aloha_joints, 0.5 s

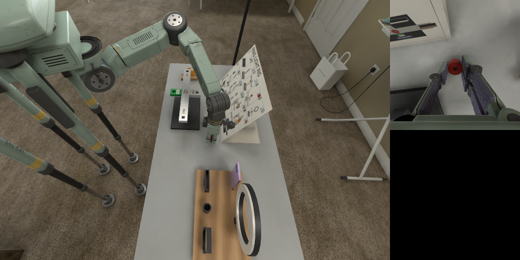R joints -15 102 103 109 82 74 -57, 607 -288 761, 0 0 -100, -55 -84 0, 26. Torso joints 614. Base. Camera 364 -641 1475, 22 50 -84, 92 -38 2
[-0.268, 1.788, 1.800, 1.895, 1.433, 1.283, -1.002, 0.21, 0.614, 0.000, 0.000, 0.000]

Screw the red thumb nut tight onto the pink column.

[-0.467, 1.905, 1.551, 1.975, 1.259, 1.455, -1.507, 0.00, 0.615, 0.000, 0.000, 0.000]
